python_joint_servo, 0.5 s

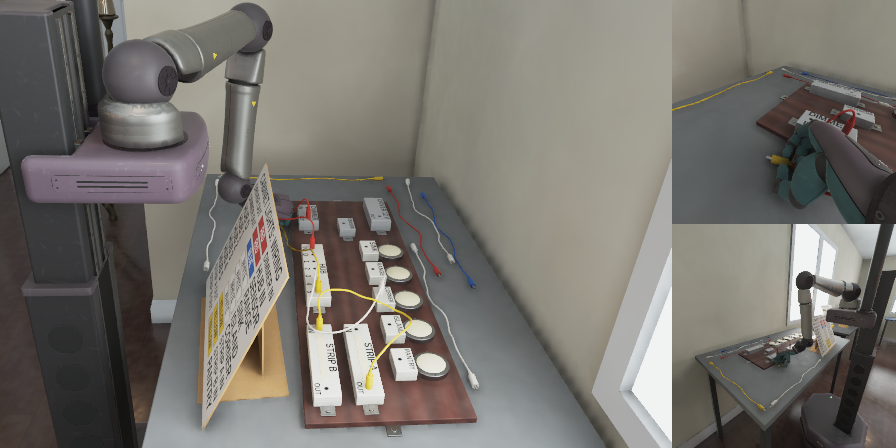R joints -61 84 1 105 14 -61 44, 289 411 801, -6 53 -85, 97 24 9, 3, tips 17 34 106, 18 60 108, 6 43 74, -10 41 66, -21 39 59. Torso joints 854. Base. Camera 259 -981 1510, 12 88 -46, 99 -11 6
arm.servo_j([-1.071, 1.469, 0.022, 1.834, 0.248, -1.062, 0.762])
arm.gripper.move(0.003)
arm.move_thumb(0.017, 0.034, 0.106)
arm.move_index(0.018, 0.060, 0.108)
arm.move_middle(0.006, 0.043, 0.074)
arm.move_ring(-0.010, 0.041, 0.066)
arm.move_little(-0.021, 0.039, 0.059)
torso.move(0.854)
base.move(0.000, 0.000, 0.000)

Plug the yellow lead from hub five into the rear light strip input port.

arm.servo_j([-1.071, 1.481, 0.023, 1.819, 0.253, -1.060, 0.760])
arm.gripper.move(0.000)
arm.move_thumb(0.018, 0.038, 0.106)
arm.move_index(0.018, 0.062, 0.108)
arm.move_ring(-0.010, 0.040, 0.066)
arm.move_little(-0.021, 0.039, 0.060)
